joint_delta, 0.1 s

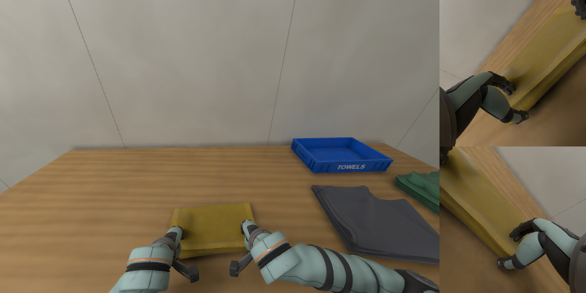R joints 53 41 -53 131 60 -121 114, 450 -84 23, 9 1 -100, 99 8 9, 48, tips 12 9 104, 18 70 105, 3 70 105. L joints 27 18 -28 136 45 -137 93, 431 125 23, 9 0 -100, -99 -8 -9, 48, tips 13 -9 104, 18 -69 105, 3 -70 105. Torso joints 175. Base. Head 0 18. Camera 203 0 516, 86 0 -51, 0 -100 0

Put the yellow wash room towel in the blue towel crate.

R498500499499496503498501t500500500i500500500m500500500 L499503498499497505500501t500500500i500500500m500500500 B500500500
